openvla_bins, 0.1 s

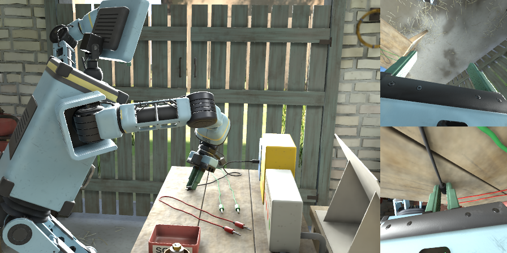R 6 219 1577, -41 90 -16, 67 18 -72, 13. L -289 -286 1890, -1 97 23, -40 -21 89, 110. Base. Camera 588, 1 -97 -23

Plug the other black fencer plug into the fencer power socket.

129 124 127 128 128 128 1 128 128 128 128 128 128 255 128 128 128
